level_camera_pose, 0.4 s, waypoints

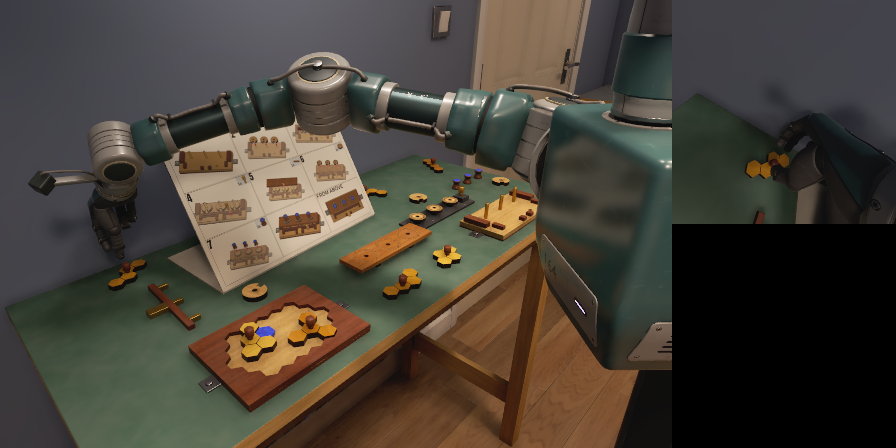R -411 394 738, 0 100 -1, -64 1 77, 28, tips 15 25 125, 24 68 126, 6 69 125, -10 41 66, -22 39 59. Base. Camera 461, -1 44 90, 100 3 0
R397598434500600499436501577028t500500500i500500500m500500500r500500500l500500500 B500500500

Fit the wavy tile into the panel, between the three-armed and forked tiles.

R397600435500600500436500577028l501500499
